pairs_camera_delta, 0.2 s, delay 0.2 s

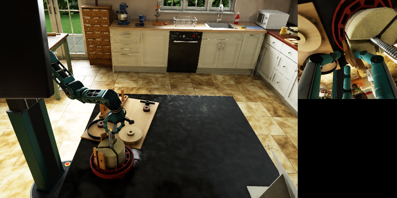R -204 184 1195, -29 85 44, -77 6 -63, 42, tips 0 -29 153, 25 15 153, -26 15 153. Base. Camera 952, 2 -85 -53

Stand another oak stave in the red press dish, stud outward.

position x=+0 y=-14 z=-9 grip=-1 thumb thumb_x=+0 thumb_y=+0 thumb_z=+0 index index_x=+0 index_y=+0 index_z=+0 middle middle_x=+0 middle_y=+0 middle_z=+0 | base forward=+0 left=+0 turn_left=+0.0
